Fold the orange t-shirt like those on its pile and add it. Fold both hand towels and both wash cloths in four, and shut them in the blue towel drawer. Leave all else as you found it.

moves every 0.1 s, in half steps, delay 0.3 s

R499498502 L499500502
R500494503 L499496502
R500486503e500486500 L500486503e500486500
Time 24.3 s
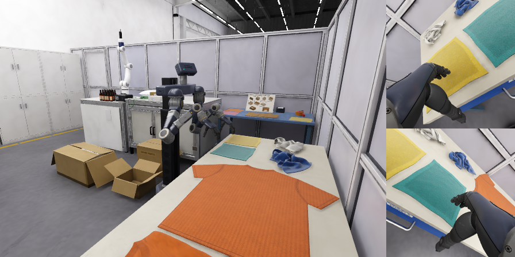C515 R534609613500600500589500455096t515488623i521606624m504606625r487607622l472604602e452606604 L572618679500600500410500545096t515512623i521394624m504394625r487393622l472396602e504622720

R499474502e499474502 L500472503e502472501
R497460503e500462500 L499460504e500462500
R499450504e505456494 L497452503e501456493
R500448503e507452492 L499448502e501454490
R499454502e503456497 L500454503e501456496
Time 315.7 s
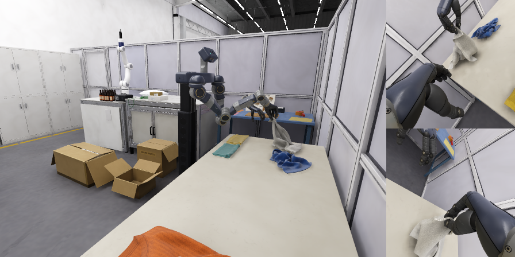C515 R654576644533594491569483570000t515537625i521551626m508550626r487547622l472549609e563573653 L643595705520594474445533577083t515502624i521404625m504404625r488403622l472403606e564603726

R492432484513530495500 L481486507491506496500
R490434485512528494500 L481486507490506494500
R488434486512526489500e505480518 L479486508489504492500
R488434486511526486500e501484520 L479486508489504492500
R488432486509528482500e498488519 L479486506487506493500
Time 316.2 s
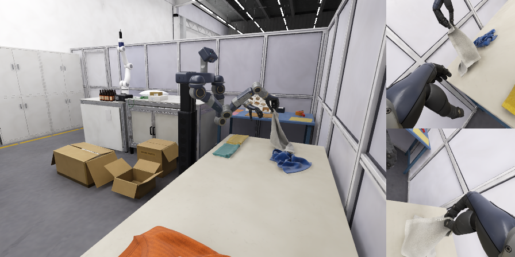C515 R653559640533594494585473545000t514537625i521551626m508550626r487547622l472549609e565568656 L639592706523590464452543576083t515502624i521404625m504404625r488403622l472403606e562603726

R486432487509526482500 L479486506487506493500
R486432487511526481500 L478486505487504493500
R486432487511526481500 L478486505487504493500
R485432488509526482500 L478486505487506493500
R484430490509526482500 L476484506487506493500
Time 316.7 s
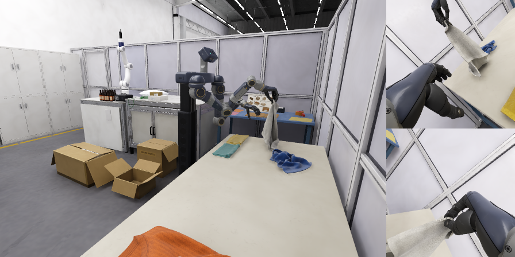C515 R651540636546588493588456519000t514537625i521551626m508550626r487547622l472549609e565565661 L634588708528584453458555573083t515502624i521404625m504404625r488403622l472403606e558604724

R485436492510524484500e499480521 L478486505488504495500
R490460494506516490500 L485492501494502496500
L493496499
R496498497 L497498499
hold
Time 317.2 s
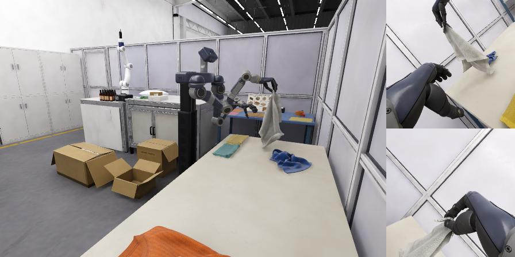C515 R648524634557582489582443497000t514537625i521551626m508550626r487547622l472549609e565560665 L629584709530577443464564568083t515502624i521404625m504404625r488403622l472403606e555604723

hold
hold
hold
L496500497
hold
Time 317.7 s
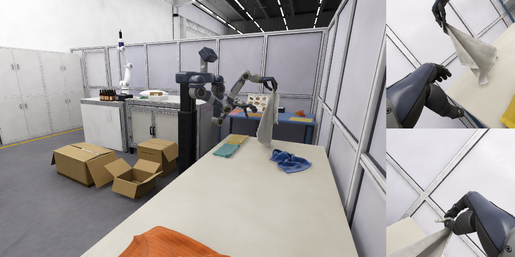C515 R648524633557582489582443496000t514537625i521551626m508550626r487547622l472549609e565560665 L629584709530577443464564568083t515502624i521404625m504404625r488403622l472403606e555604723

L496498497
hold
hold
hold
R497496499 L497496499
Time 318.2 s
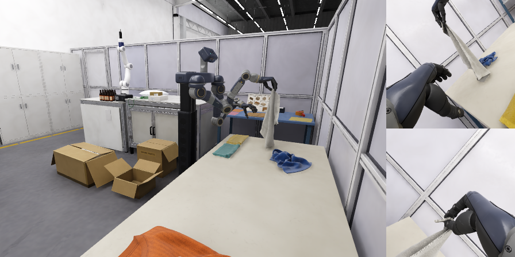C515 R648524633556582489582443496000t514537625i521551626m508550626r487547622l472549609e565560665 L629584709530577443464564568083t515502624i521404625m504404625r488403622l472403606e555604723

R497488499e500490500 L497488499e503490501
R497476499e500478500 L497478499e501478502
R496466500e500468500 L497468499e500466500
R495460498e500462500 L497460499e502460499
R495452498e502456499 L497452499e505458502
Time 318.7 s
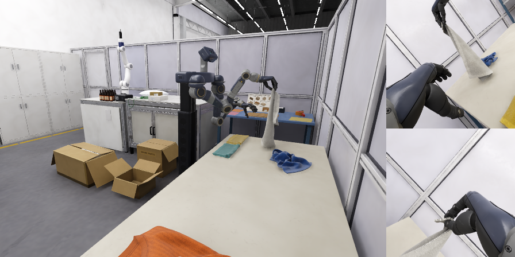C515 R648522634557582489582443496000t514537625i521551626m508550626r487547622l472549609e565558665 L629582709530577443464564568083t515502624i521404625m504404625r488403622l472403606e555602723

R497448499e504452500 L497448499e507458505
R497450499e504452500 L497450499e506460504
R497456499e502458499 L497456499e503460501
R496458497e500460500 L496458497e500460500
R495460498e499462498 L496460500e500460500
